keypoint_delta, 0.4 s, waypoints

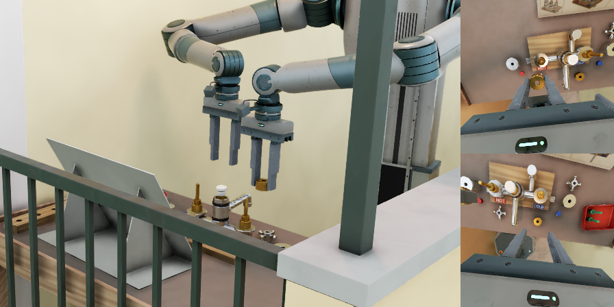R 5 516 1831, 0 100 -1, -76 1 64, 57. L 106 527 1656, 0 100 0, -77 0 64, 39. Base. Camera 701, 1 26 96, 100 -4 0

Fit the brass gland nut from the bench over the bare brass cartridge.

R496502497501501501502500502 L497502497509499494490500510 B501499500
